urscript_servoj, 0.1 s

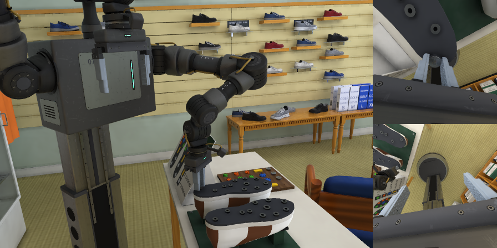R joints 160 14 -128 126 -36 46 -159, 366 -125 1356, 0 0 -100, 0 -100 0, 110. L joints 86 18 -123 129 -65 -25 -156, 334 167 952, 0 0 -100, 14 -99 0, 23. Torso joints 895. Base. Camera 908 -529 1442, -64 72 -28, 76 65 -5
servoj([2.7929, 0.2461, -2.2413, 2.1921, -0.6334, 0.8067, -2.7803]) # right
rq_move(0) # right
servoj([1.4938, 0.3225, -2.1499, 2.2502, -1.1259, -0.4290, -2.7197]) # left
rq_move(201) # left
set_torso([0.895])
set_base([0.000, 0.000, 0.0000])

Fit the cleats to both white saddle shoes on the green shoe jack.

servoj([2.7924, 0.2452, -2.2413, 2.1907, -0.6335, 0.8074, -2.7807]) # right
servoj([1.4921, 0.3225, -2.1497, 2.2440, -1.1251, -0.4229, -2.7228]) # left
rq_move(254) # left
set_base([0.000, 0.000, -0.0002])
